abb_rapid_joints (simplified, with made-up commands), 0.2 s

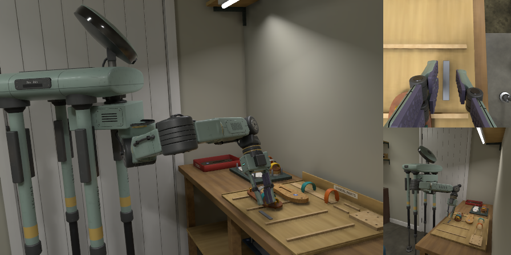R joints 60 106 -87 126 -97 101 -52, 660 -74 868, 21 -42 -88, -90 -45 0, 24. Torso joints 600. Base. Camera 590 -1091 1259, -15 98 -15, 99 14 -6
MoveAbsJ [60.3,105.7,-86.8,126.2,-97.2,100.9,-51.8], v10, fine, tool0;
g_MoveTo 24.4;
Set_torso [600.4];
Set_base [0.0,0.0,0.0];

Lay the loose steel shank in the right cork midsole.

MoveAbsJ [63.1,102.3,-83.7,123.0,-93.0,99.6,-57.3], v80, fine, tool0;
Set_torso [599.2];
Set_base [0.1,0.1,0.0];
